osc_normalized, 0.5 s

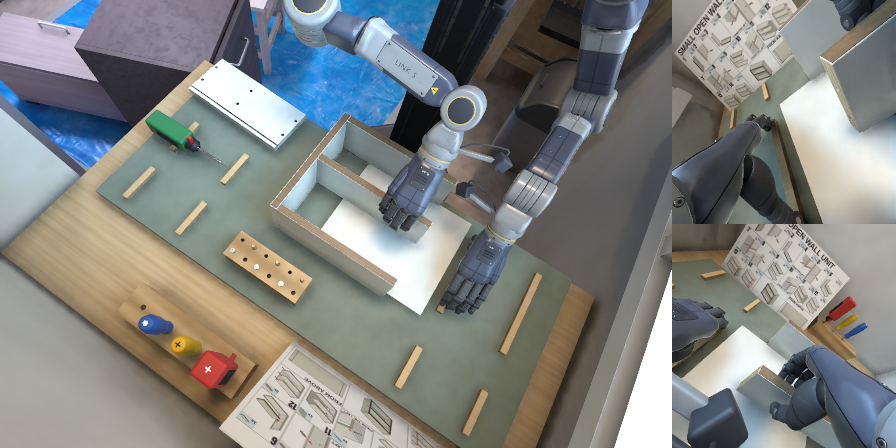R 477 148 131, 0 0 -100, 100 2 0, 33, tips 14 23 125, 21 70 125, 4 71 125, -13 71 122, -28 73 109. L 482 310 34, -1 4 -100, -100 -7 1, 96, tips 16 36 106, 21 -130 107, 7 -130 108, -13 -131 104, -31 -125 83. Base. Camera 831 146 840, -33 -14 -93, -55 83 7

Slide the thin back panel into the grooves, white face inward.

[0.002, -0.001, 0.065, 0.000, 0.000, 0.000, 0.30, 0.000, 0.000, 0.000, 0.000, 0.000, 0.000, 0.000, 0.000, 0.000, 0.000, 0.000, 0.000, 0.007, -0.002, 0.000, 0.000, 0.000, 0.000, 0.000, 0.000, 0.000, -1.00, 0.000, 0.000, 0.000, 0.000, 0.000, 0.000, -0.019, -0.008, 0.006, 0.000, 0.000, 0.000, 0.000, 0.000, 0.000, 0.000, 0.000, 0.000]
